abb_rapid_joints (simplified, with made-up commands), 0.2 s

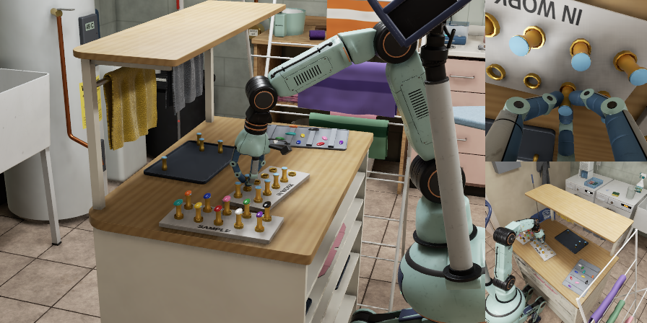R joints -20 4 103 -16 55 -35, 456 114 896, 17 -9 -98, 46 89 0, 6, tips 0 -12 146, 11 6 146, -8 4 145. Torso joints 82. Base. Camera -60 1735 1600, 29 -89 -36, -95 -31 0
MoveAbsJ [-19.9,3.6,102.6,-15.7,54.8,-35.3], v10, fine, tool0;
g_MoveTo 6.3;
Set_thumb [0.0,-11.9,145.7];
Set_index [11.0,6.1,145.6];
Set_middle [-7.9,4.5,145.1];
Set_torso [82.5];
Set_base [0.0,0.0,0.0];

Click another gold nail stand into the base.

MoveAbsJ [-19.8,3.9,103.1,-15.8,53.9,-35.1], v30, fine, tool0;
g_MoveTo 0.0;
Set_thumb [1.0,3.3,137.3];
Set_index [-7.2,-6.6,133.2];
Set_middle [7.9,-4.7,134.8];
